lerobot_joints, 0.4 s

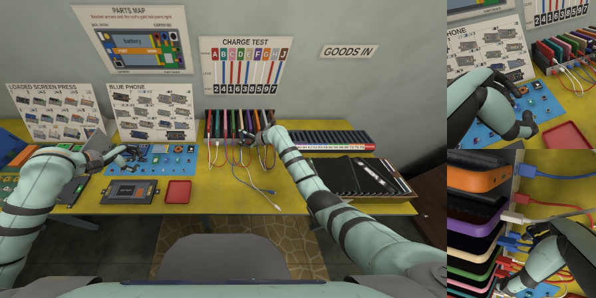R joints 36 15 -14 69 77 -75 159, 599 -80 894, 55 82 -12, -14 -5 -99, 48, tips 13 -2 104, 13 81 104, 5 37 62. L joints -4 48 12 130 90 -81 61, 377 281 1013, 2 -58 -82, -100 -4 1, 13, tips 14 -21 91, 14 -58 91, 5 -36 62. Torso joints 319. Base. Head 0 49. Camera 99 2 1442, 62 0 -79, 0 -100 0
{"right_j1.pos": 36.1, "right_j2.pos": 15.2, "right_j3.pos": -14.1, "right_j4.pos": 68.7, "right_j5.pos": 76.9, "right_j6.pos": -74.6, "right_j7.pos": 158.8, "right_grip.pos": 60, "right_thumb_x.pos": 13.1, "right_thumb_y.pos": -2.0, "right_thumb_z.pos": 103.5, "right_index_x.pos": 13.0, "right_index_y.pos": 81.3, "right_index_z.pos": 104.5, "right_middle_x.pos": 5.3, "right_middle_y.pos": 36.8, "right_middle_z.pos": 62.4, "left_j1.pos": -4.5, "left_j2.pos": 48.1, "left_j3.pos": 11.8, "left_j4.pos": 129.7, "left_j5.pos": 89.6, "left_j6.pos": -80.6, "left_j7.pos": 60.8, "left_grip.pos": 17, "left_thumb_x.pos": 14.1, "left_thumb_y.pos": -21.2, "left_thumb_z.pos": 90.8, "left_index_x.pos": 14.1, "left_index_y.pos": -58.1, "left_index_z.pos": 91.4, "left_middle_x.pos": 5.2, "left_middle_y.pos": -36.1, "left_middle_z.pos": 62.2, "t1.pos": 318.8, "forward.pos": 0.0, "left.pos": 0.0, "turn_left.pos": 0.0, "pan.pos": -0.2, "tilt.pos": 48.7}

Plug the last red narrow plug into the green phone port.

{"right_j1.pos": 32.5, "right_j2.pos": 17.5, "right_j3.pos": -13.9, "right_j4.pos": 75.3, "right_j5.pos": 78.0, "right_j6.pos": -77.0, "right_j7.pos": 161.6, "right_grip.pos": 60, "right_thumb_x.pos": 13.0, "right_thumb_y.pos": -2.0, "right_thumb_z.pos": 103.5, "right_index_x.pos": 13.1, "right_index_y.pos": 81.4, "right_index_z.pos": 104.6, "right_middle_x.pos": 5.3, "right_middle_y.pos": 36.7, "right_middle_z.pos": 62.0, "left_j1.pos": -4.5, "left_j2.pos": 48.1, "left_j3.pos": 11.8, "left_j4.pos": 129.8, "left_j5.pos": 89.6, "left_j6.pos": -80.6, "left_j7.pos": 60.8, "left_grip.pos": 17, "left_thumb_x.pos": 14.1, "left_thumb_y.pos": -21.1, "left_thumb_z.pos": 90.8, "left_index_x.pos": 13.9, "left_index_y.pos": -58.1, "left_index_z.pos": 91.3, "left_middle_x.pos": 5.2, "left_middle_y.pos": -36.2, "left_middle_z.pos": 62.3, "t1.pos": 318.8, "forward.pos": -0.1, "left.pos": 0.0, "turn_left.pos": 0.0, "pan.pos": -0.1, "tilt.pos": 48.7}
